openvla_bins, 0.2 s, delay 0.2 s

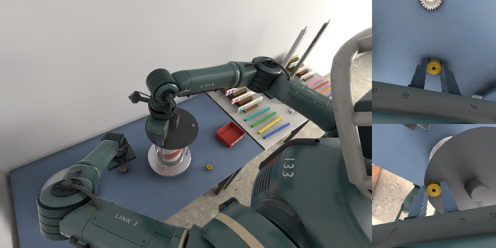R -76 44 576, -11 63 77, 22 -74 63, 25. L -268 190 781, -12 62 77, 82 -38 43, 24. Base. Camera 766, 11 -63 -77

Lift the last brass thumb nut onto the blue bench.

128 128 128 129 125 125 46 128 128 128 128 128 128 46 128 128 128
